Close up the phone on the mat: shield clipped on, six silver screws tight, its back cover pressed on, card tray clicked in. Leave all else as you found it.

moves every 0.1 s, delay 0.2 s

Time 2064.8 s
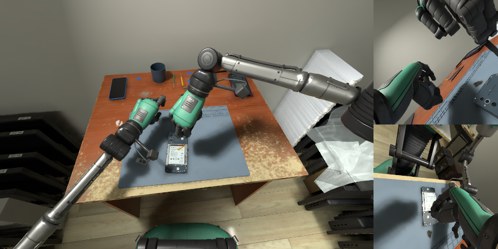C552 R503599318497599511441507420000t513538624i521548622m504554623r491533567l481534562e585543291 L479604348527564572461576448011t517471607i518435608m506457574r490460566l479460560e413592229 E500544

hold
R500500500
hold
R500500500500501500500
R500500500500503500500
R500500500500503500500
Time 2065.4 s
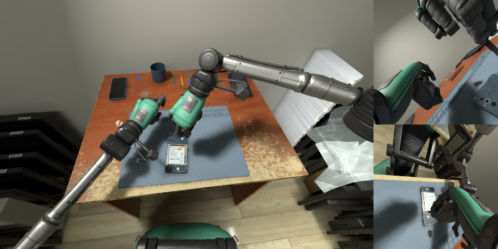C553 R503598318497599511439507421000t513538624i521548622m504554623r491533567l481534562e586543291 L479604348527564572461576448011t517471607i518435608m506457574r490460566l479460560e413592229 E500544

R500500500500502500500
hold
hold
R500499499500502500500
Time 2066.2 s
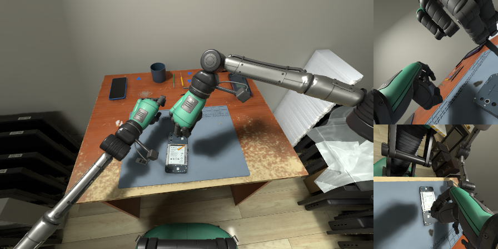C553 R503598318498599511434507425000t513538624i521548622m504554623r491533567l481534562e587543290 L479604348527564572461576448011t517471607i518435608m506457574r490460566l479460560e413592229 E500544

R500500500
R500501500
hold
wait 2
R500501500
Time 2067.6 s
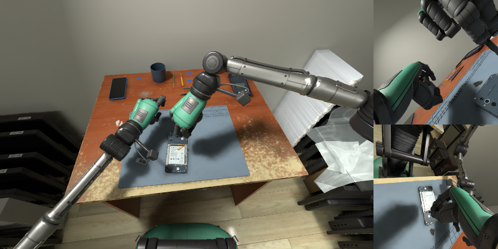C552 R503599318499599511426507433000t513538624i521548622m504554623r491533567l481534562e589543289 L479604348527564572461576448011t517471607i518435608m506457574r490460566l479460560e413592229 E500544

R499500499499516500500
R499501499499516500500
R499501499500515500500e508496496
R499500500500513500500
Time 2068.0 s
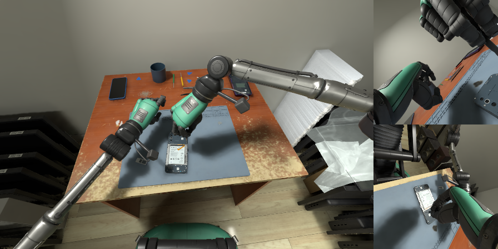C552 R503599317501599511414507449000t513538624i521548622m504554623r491533567l481534562e593543287 L479604348527564572461576448011t517471607i518435608m506457574r490460566l479460560e413592229 E500544

R499500500500510500500
hold
R500500500500502500500
hold
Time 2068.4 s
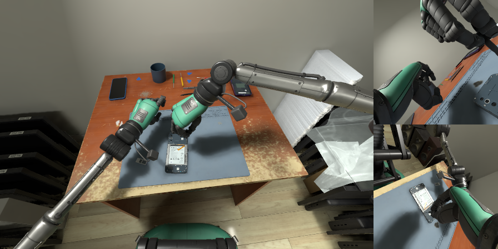C552 R502599317503599510408507461000t513538624i521548622m504554623r491533567l481534562e595542286 L479605348527564572461576448011t517471607i518435608m506457574r490460566l479460560e413592229 E500544

hold
hold
R500501500500504500500
R499501500500509499500
R499500499500514499500
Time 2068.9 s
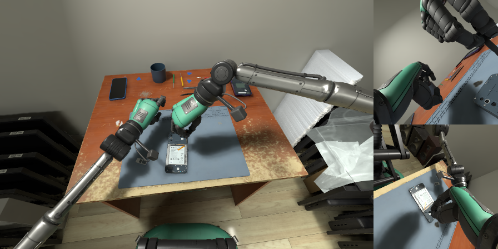C552 R502599317503599510408507462000t513538624i521548622m504554623r491533567l481534562e595542286 L479604348527564572461576448011t517471607i518435608m506457574r490460566l479460560e413592229 E500544

R498500499500517500500
R498500500500519500500
R498500500500519500500
R499500500500519500500
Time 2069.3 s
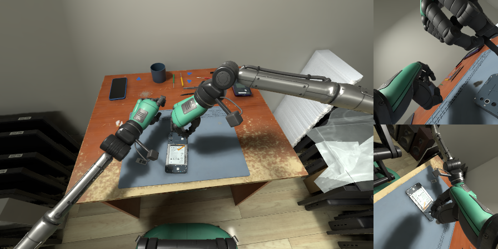C552 R502599317505599509402507481000t513538624i521548622m504554623r491533567l481534562e597541285 L479604348527564572461576448011t517471607i518435608m506457574r490460566l479460560e413592229 E500544

R498500500500519500500e504494498
R498500501500519500500
R499500501500519500500
R499501500500519500500
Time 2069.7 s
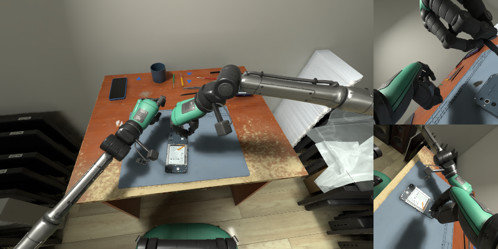C552 R501599317508599508401507508000t513538624i521548622m504554623r491533567l481534562e599539284 L479604348527564572461576448011t517471607i518435608m506457574r490460566l479460560e413592229 E500544

R499501500499519500500
R498501501499519500500
R498500501500519500500
R499500500500517499500
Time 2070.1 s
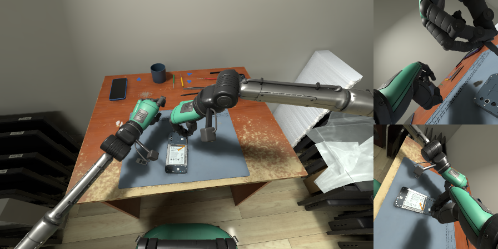C552 R501599318509599505406507534000t513538624i521548622m504554623r491533567l481534562e599540284 L479605348527564572461576448011t517471607i518435608m506457574r490460566l479460560e413592229 E500544

R500500500500513500500
R500501500500507500500
hold
hold
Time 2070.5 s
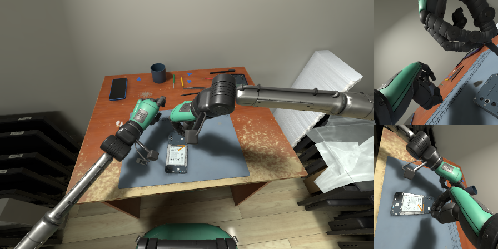C552 R500599318510599502416507553000t513538624i521548622m504554623r491533567l481534562e598541284 L479605348527564572461576448011t517471607i518435608m506457574r490460566l479460560e413592229 E500544

R499500500500504500500
R499500500500509500500e497499503
R499501501499515500500
R499501501499518500500
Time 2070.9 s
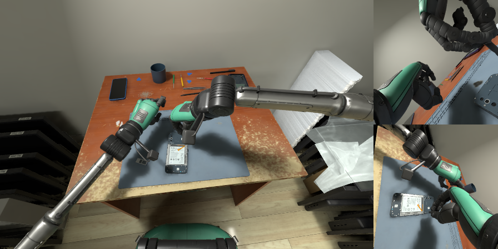C552 R500599318511599502419507558000t513538624i521548622m504554623r491533567l481534562e597541284 L479605348527564572461576448011t517471607i518435608m506457574r490460566l479460560e413592229 E500544

R499500501500519500500
R499500501500519499500
R499501501500520499500
R499500502500520500500
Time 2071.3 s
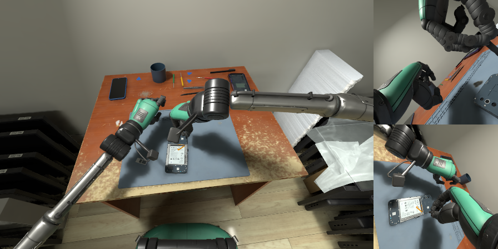C552 R500599318511599499434508575000t513538624i521548622m504554623r491533567l481534562e594542286 L479604348527564572461576448011t517471607i518435608m506457574r490460566l479460560e413592229 E500544

R499500501500517500500
R500499501500513500500
hold
R501500500500502499500
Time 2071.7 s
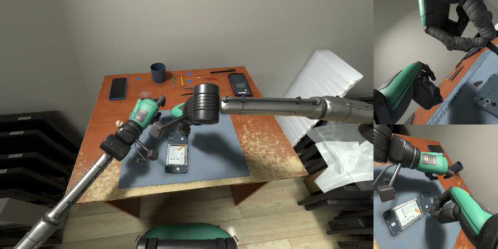C552 R500599318510599496456508590000t513538624i521548622m504554623r491533567l481534562e591545288 L479604348527564572461576448011t517471607i518435608m506457574r490460566l479460560e413592229 E500544

R500500500
hold
hold
hold
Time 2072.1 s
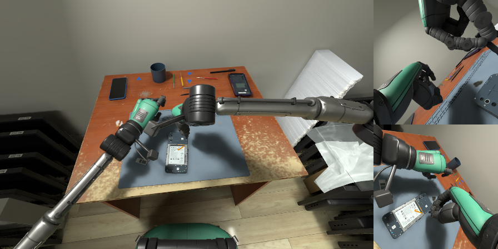C552 R500599319511599496458508590000t513538624i521548622m504554623r491533567l481534562e590545288 L479604348527564572461576448011t517471607i518435608m506457574r490460566l479460560e413592229 E500544

R501499500500501501500
R501498499e502496500
R501497499500498501500
R501497499500492500500
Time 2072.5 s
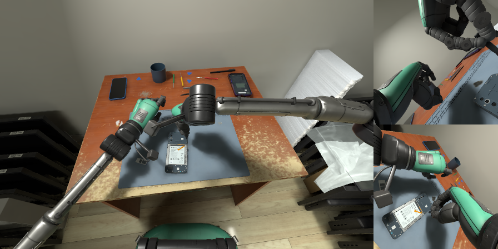C552 R500599318510599496459508591000t513538624i521548622m504554623r491533567l481534562e590544288 L479604348527564572461576448011t517471607i518435608m506457574r490460566l479460560e413592229 E500544

R501498499500481500500
R501499498500470500500
R502499497500458501500
R502499497500450501500e517486492
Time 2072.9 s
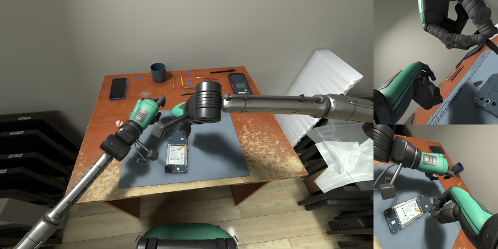C552 R500598318511599498439508578000t513538624i521548622m504554623r491533567l481534562e594542286 L479604348527564572461576448011t517471607i518435608m506457574r490460566l479460560e413592229 E500544

R503499498501447501500e511483496
R503499500501449501500
R504500500500450501500 L500500500
R503500500500450501500
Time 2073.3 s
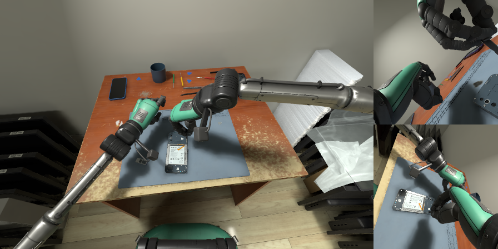C552 R501598317510599506403508521000t513538624i521548622m504554623r491533567l481534562e599537284 L479604348527564572461576448011t517471607i518435608m506457574r490460566l479460560e413592229 E500544

R504499500500448501500
R503500501500445501500e474507514
R503500501500442501500
R502500502501441501500
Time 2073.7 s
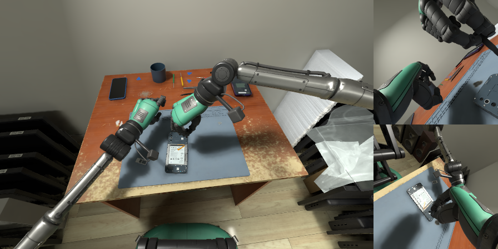C552 R503598318501599510418507443000t513538624i521548622m504554623r491533567l481534562e593540287 L479604348527564572461576448011t517471607i518435608m506457574r490460566l479460560e413592229 E500544

R502500502501443500500e459499517
R502499502501451500500
R502500502500464499500
R501501501
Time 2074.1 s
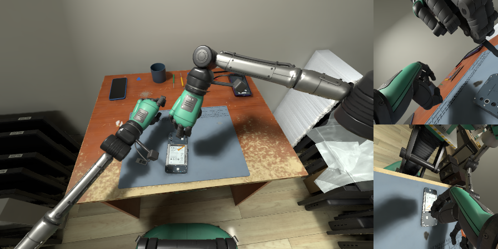C552 R503598319493599509470507405000t513538624i521548622m504554623r491533567l481534562e578541294 L479605348527564572461576448011t517471607i518435608m506457574r490460566l479460560e413592229 E500544

R500501500500497499500
R500501500501505500500
R500501499501506500500
hold
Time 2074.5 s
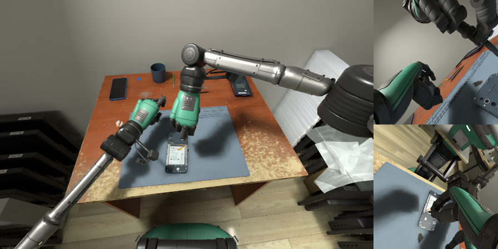C552 R503599319492599508482507402000t513538624i521548622m504554623r491533567l481534562e575541295 L479605348527564572461576448011t517471607i518435608m506457574r490460566l479460560e413592229 E500544

R500500500500502500500
hold
hold
R501500499500502500500
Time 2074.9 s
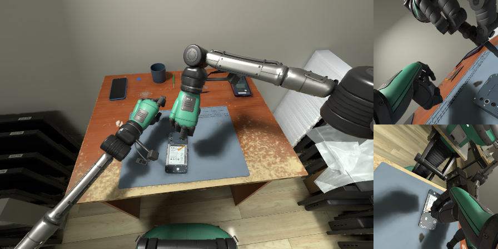C552 R503599319493599509479507403000t513538624i521548622m504554623r491533567l481534562e576541294 L479605348527564572461576448011t517471607i518435608m506457574r490460566l479460560e413592229 E500544

R500500499500503500500
R500499499500503500500
R500499500
hold
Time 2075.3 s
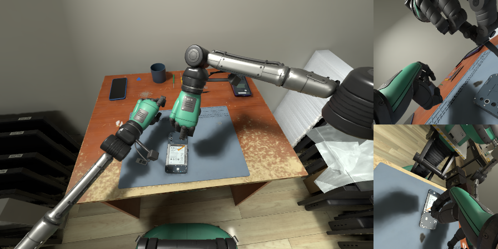C552 R503599319493599509475507403000t513538624i521548622m504554623r491533567l481534562e577541294 L479605348527564572461576448011t517471607i518435608m506457574r490460566l479460560e413592229 E500544

hold
hold
R500500499500502500500
R500500499500503500500
R500500500500503500500
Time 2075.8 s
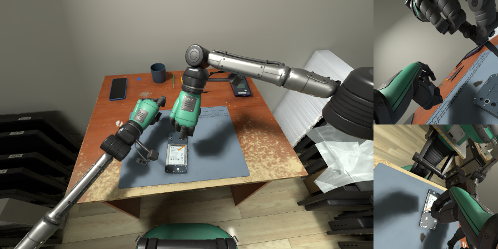C552 R503599319493599509474507404000t513538624i521548622m504554623r491533567l481534562e577541294 L479605348527564572461576448011t517471607i518435608m506457574r490460566l479460560e413592229 E500544

hold
hold
hold
R500499499500502500500
R500499499500503500500
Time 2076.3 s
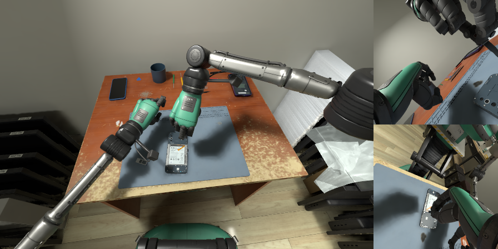C552 R503599319493599509472507404000t513538624i521548622m504554623r491533567l481534562e578542294 L479605348527564572461576448011t517471607i518435608m506457574r490460566l479460560e413592229 E500544

R500500499500503500500
R500500500
hold
hold
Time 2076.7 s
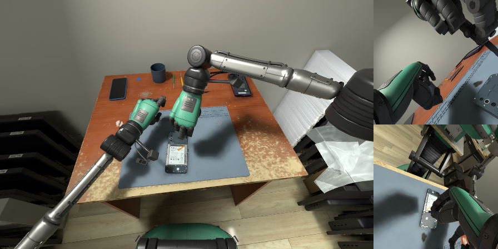C552 R503599319494599509468507405000t513538624i521548622m504554623r491533567l481534562e578542294 L479605348527564572461576448011t517471607i518435608m506457574r490460566l479460560e413592229 E500544

hold
R500500499500502500500
R500500499500503500500e503497500
R500500500500503500500
hold
R500499500
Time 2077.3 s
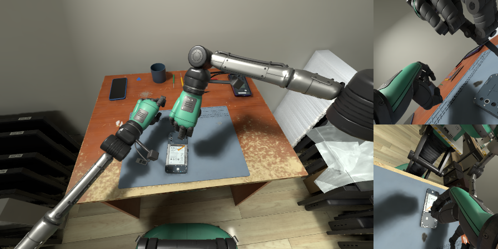C552 R503599319494599510466507406000t513538624i521548622m504554623r491533567l481534562e579541294 L479605348527564572461576448011t517471607i518435608m506457574r490460566l479460560e413592229 E500544

hold
hold
R500500499500502500500
R500500499500503500500
R500500500500503500500
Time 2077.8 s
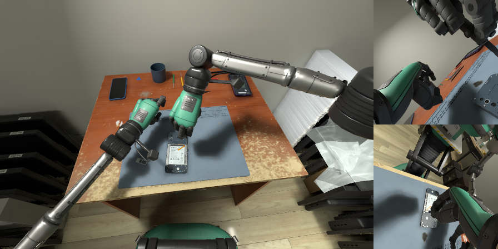C552 R503599318494599510464507407000t513538624i521548622m504554623r491533567l481534562e579541293 L479605348527564572461576448011t517471607i518435608m506457574r490460566l479460560e413592229 E500544

hold
hold
hold
R500499499500502500500
R500499499500503500500
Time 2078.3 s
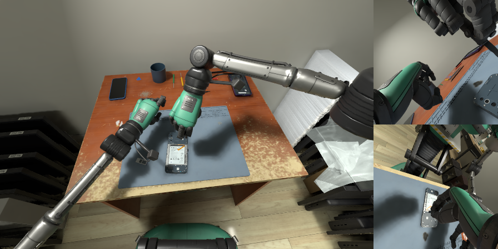C552 R503599319494599510462507408000t513538624i521548622m504554623r491533567l481534562e580541293 L479605348527564572461576448011t517471607i518435608m506457574r490460566l479460560e413592229 E500544

R500500499500503500500
R500500500
hold
hold
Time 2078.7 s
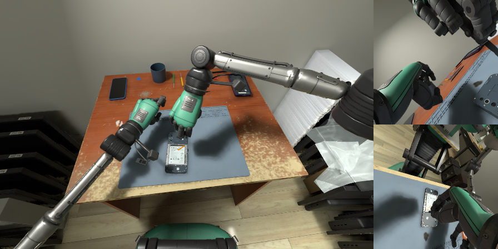C552 R503599318495599510459507409000t513538624i521548622m504554623r491533567l481534562e581541293 L479605348527564572461576448011t517471607i518435608m506457574r490460566l479460560e413592229 E500544

R500500500500502500500
R500500500500503500500
R500500499500503500500
hold
hold
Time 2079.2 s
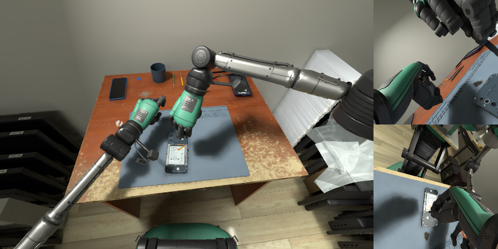C552 R503599319495599510456507410000t513538624i521548622m504554623r491533567l481534562e581541293 L479605348527564572461576448011t517471607i518435608m506457574r490460566l479460560e413592229 E500544

R500499500
hold
R500499500500501500500
R500500500500503500500
R500500500500503500500
hold
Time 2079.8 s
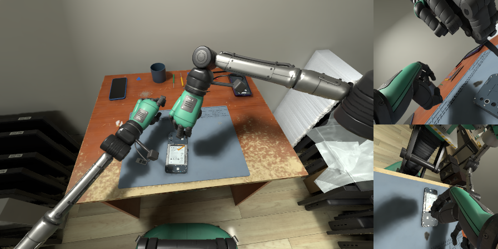C552 R503599318496599510454507411000t513538624i521548622m504554623r491533567l481534562e582541293 L479605348527564572461576448011t517471607i518435608m506457574r490460566l479460560e413592229 E500544

hold
R500500499500502500500
R500500499500504500500
hold
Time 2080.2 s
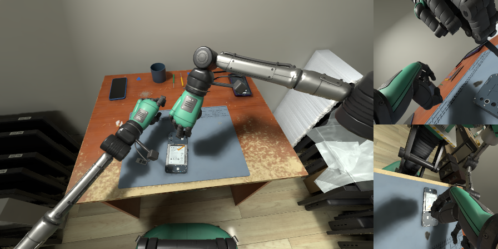C552 R503599318496599510452507412000t513538624i521548622m504554623r491533567l481534562e582541292 L479605348527564572461576448011t517471607i518435608m506457574r490460566l479460560e413592229 E500544

hold
hold
R500499500500502500500
R500499500500504500500
hold
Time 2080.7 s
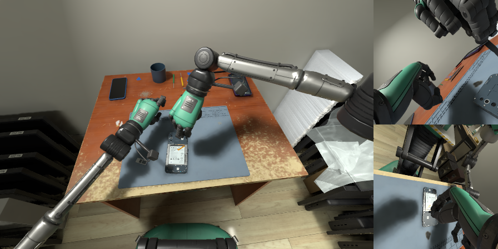C552 R503599318496599510450507414000t513538624i521548622m504554623r491533567l481534562e583541292 L479605348527564572461576448011t517471607i518435608m506457574r490460566l479460560e413592229 E500544

hold
hold
R500501500
hold
R500501500
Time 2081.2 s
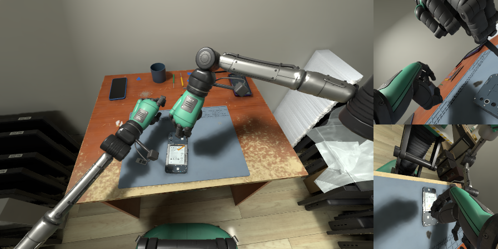C552 R503599318496599510447507416000t513538624i521548622m504554623r491533567l481534562e584542292 L479605348527564572461576448011t517471607i518435608m506457574r490460566l479460560e413592229 E500544

hold
hold
hold
R500499499
R500499499500501500500
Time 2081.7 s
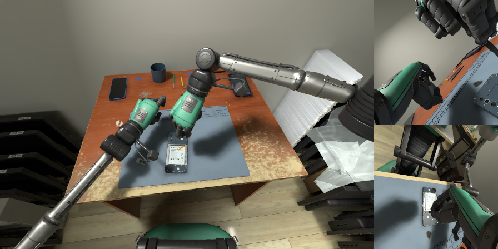C552 R503599318496599510447507416000t513538624i521548622m504554623r491533567l481534562e584542292 L479605348527564572461576448011t517471607i518435608m506457574r490460566l479460560e413592229 E500544

R500499500500502500500
R500499500500504500500
R500499500500504500500
R500500500500503500500
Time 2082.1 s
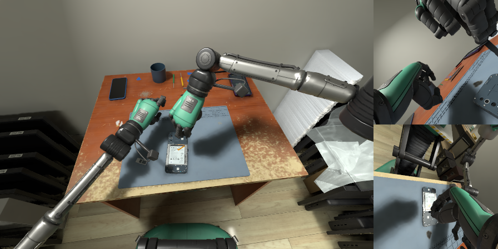C552 R503599318497599511445507417000t513538624i521548622m504554623r491533567l481534562e584542291 L479605348527564572461576448011t517471607i518435608m506457574r490460566l479460560e413592229 E500544

R500500500
hold
hold
R500499500500502500500
R500499500500504500500
